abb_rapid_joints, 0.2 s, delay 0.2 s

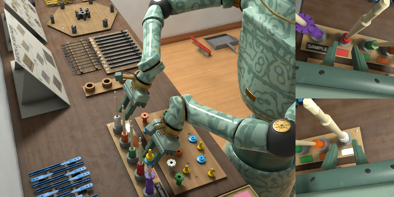R joints 86 28 -98 92 -154 79 53, 605 -118 852, 50 0 -86, 1 -100 0, 33. L joints 86 26 -98 91 71 -80 -80, 602 107 852, 50 0 -86, 1 -100 0, 33. Torso joints 292. Base. Camera 864 734 1706, -29 -69 -66, -92 38 0
T_ROB_R: MoveAbsJ [86.5,27.9,-97.6,91.5,-154.1,78.5,52.7], vmax, fine, tool0;
T_ROB_R: g_MoveTo 33.4;
T_ROB_L: MoveAbsJ [86.5,26.2,-97.7,91.2,70.6,-79.8,-80.2], vmax, fine, tool0;
T_ROB_L: g_MoveTo 32.7;
Set_torso [291.9];
Set_base [0.0,0.0,0.0];

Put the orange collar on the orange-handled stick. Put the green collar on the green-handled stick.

T_ROB_R: MoveAbsJ [86.1,35.0,-99.2,103.6,-154.1,74.3,48.3], vmax, fine, tool0;
T_ROB_L: MoveAbsJ [85.3,23.8,-100.7,102.8,72.7,-96.5,-50.7], vmax, fine, tool0;
Set_base [0.0,0.2,0.0];
